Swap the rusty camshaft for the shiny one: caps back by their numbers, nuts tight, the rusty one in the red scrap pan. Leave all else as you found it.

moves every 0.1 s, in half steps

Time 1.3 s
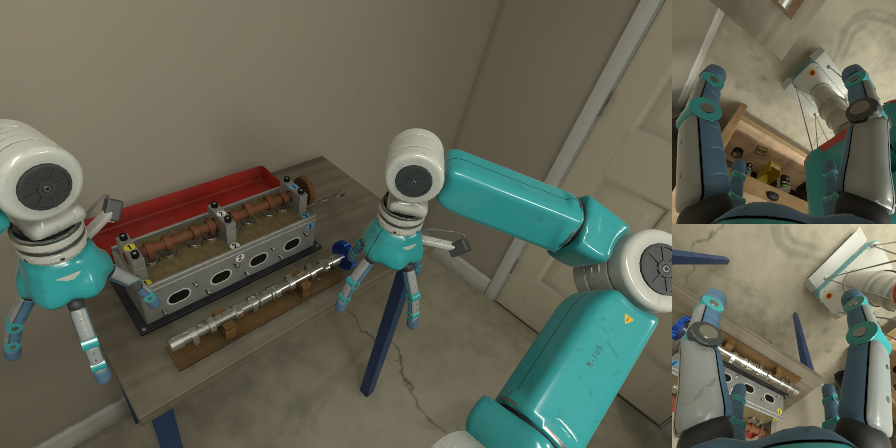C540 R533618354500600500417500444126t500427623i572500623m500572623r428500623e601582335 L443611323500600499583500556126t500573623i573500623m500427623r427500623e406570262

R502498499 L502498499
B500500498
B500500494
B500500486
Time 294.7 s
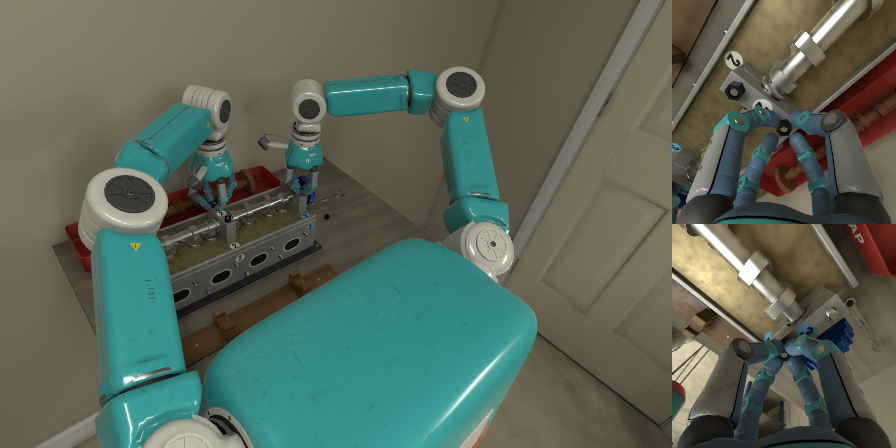C540 R499644446500600500574500567007t500490622i510500622m500510622r490500622e570580447 L455643426500600500421500438021t500517623i517500623m500483623r483500623e444594355

hold
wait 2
Rt500514491i479500486m500478485r520500487 L502498499500502500500t500495500i496500500m500505500r505500500
R502494499t500504498i494500497m500494497r505500497 L502498499500504500500
R502492499t500499500i501500500m500501500r499500500 L502498499500506500500t500495500i496500500m500506500r506500500
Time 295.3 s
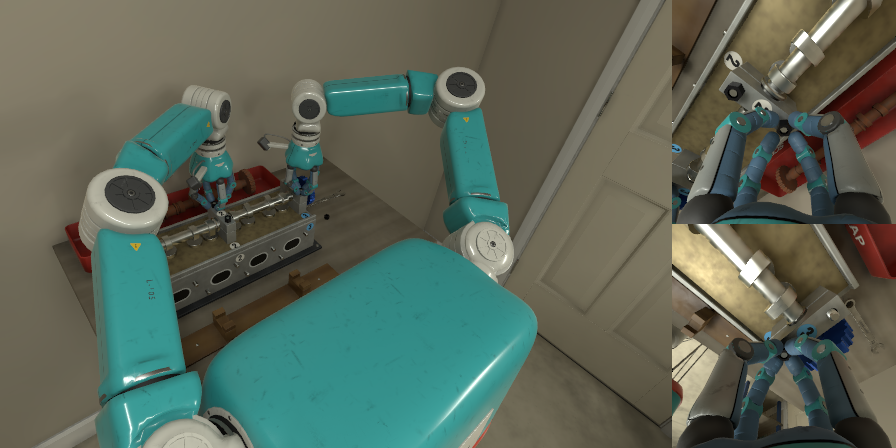C540 R499644446500600500574500567008t500489622i511500623m500511623r489500622e571580447 L455643426501600500421500439015t500514623i515500623m500485624r486500624e444594355

R502488499t500498500i502500500m500502500r498500500 L502498499501508502500t500495500i496500500m500506499r506500499
R504466502500498500500t500497500i503500500m500503500r497500500 L502498499501520502500t500495500i496500500m500506499r504500499
R508446506500490500500t500495500i506500500m500506500r495500500 L502498499500538500500t500496497i494500497m500507496r507500496
R514456517500458500500t500493500i508500500m500508500r493500500 L502500499498566501500t500487491i481500488m500520487r520500487
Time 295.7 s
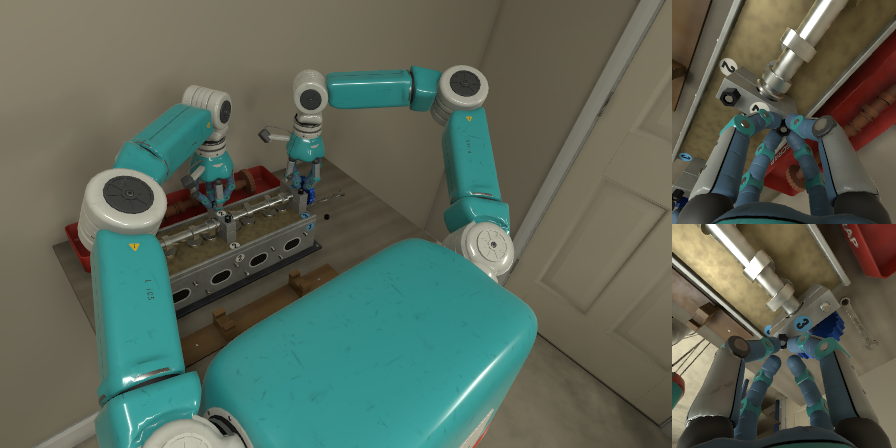C540 R499638447500600500572500570016t500485622i514500623m500514623r486500622e572578446 L455643426500600500412500453010t500511624i513500624m500488624r488500624e444595355

R521480524500424500500r493500500 L502500499498590501500t500479485i471500478m500530477r531500477
R525496532500406500500t500496500r495500501e525516510 L502498499498602501500t500478484i469500475m500532474r533500473
R527500535500402500500t500498501e525518510 L502496499500604500500t500480487i473500480m500528479r529500478
R530502535500402500500e525520510 L500496497500604500500t500484490i478500486m500522485r523500485
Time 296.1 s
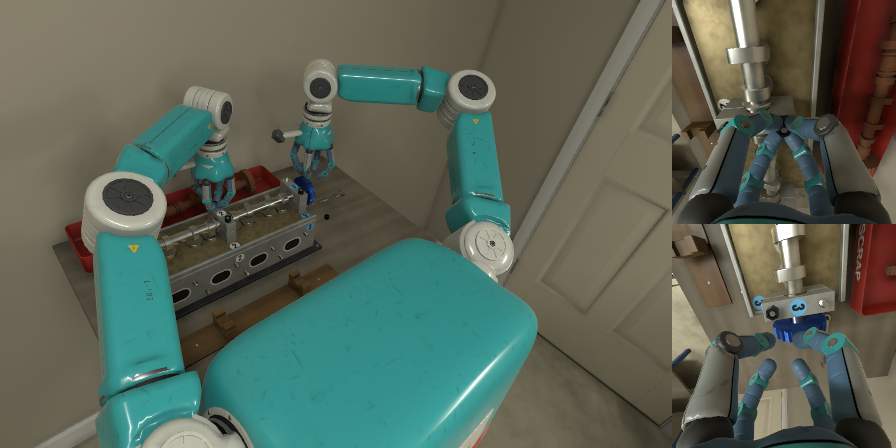C540 R504636454500600500517500599028t500480623i521500623m500521623r480500623e577581448 L455644426500600500402500522007t500511622i511500622m500490622r490500622e443596355

R528504536500404500500e525522510 L502496499500604500500
R528508536502404499500e522522510 L502496499500604500500
R528518536502402499500e522524510 L500498500500604500500
R528538536500402500500e522530513 L500498500498604501500
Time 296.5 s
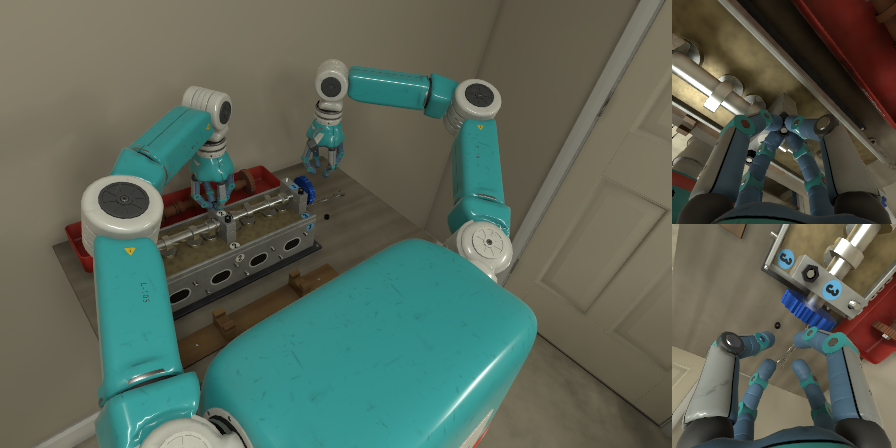C540 R510638462500600500448500585029t500479623i521500623m500521623r479500623e582586450 L455644426501600500445500584007t500511622i511500622m500490623r489500623e443598355

R527558535500404500500e522534513 L502498499500604503500t500483489i477500484m500524483r525500483
R525580532500412500500 L500498500500604500500t500481487i474500481m500527480r528500480
R522598529500424500500 L500498500500604500500t500479485i471500478m500529477r530500477
R517608523500442500500 L500498500500606500500t500478484i470500476m500530475r531500475
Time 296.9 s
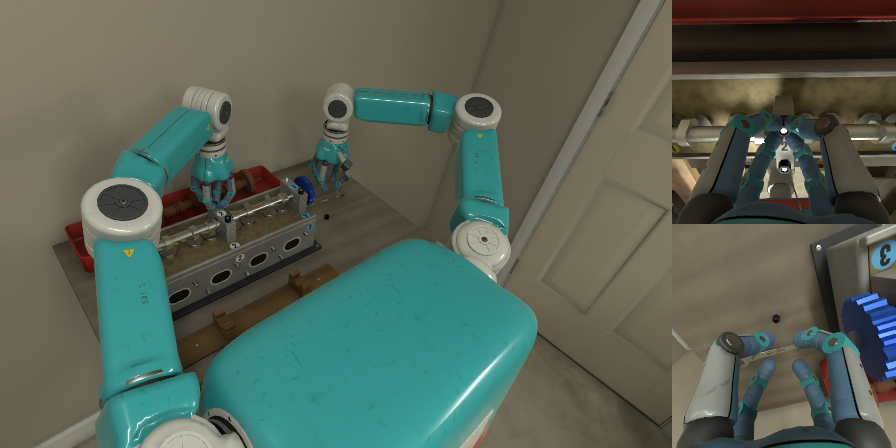C540 R515655469500600500407500537029t500479623i521500623m500521623r479500623e586595453 L455644426500600500519500598007t500510622i511500622m500490622r490500623e443599355

R512606516502458499500 L502498499500606500500
R508586509500474500500 L502498499500604500500t500479485m500531475
R504558505500484500500e497520505 L502498499500604500500
R501528502e494506502 L502498499500604500500t500481487i473500480m500528479r528500479
